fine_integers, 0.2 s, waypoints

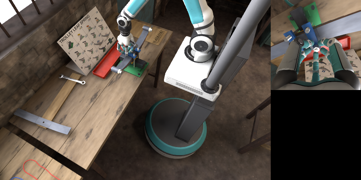R 496 43 1019, 0 0 -100, 97 24 0, 29, tips 0 -23 146, 22 -7 146, 13 18 146, -14 18 147, -22 -7 147. Base. Camera 30 793 1923, 25 -47 -85, -88 -47 0
49623,4303,101872,19316,24763,-48,2903,0,-2269,14642,2169,-700,14643,1303,1788,14640,-1353,1827,14654,-2214,-727,14694,0,0,0

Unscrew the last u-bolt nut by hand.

49649,4299,101830,24336,19914,-29,2928,0,-2269,14652,2151,-691,14653,1262,1748,14587,-1341,1823,14657,-2198,-730,14697,9,4,4
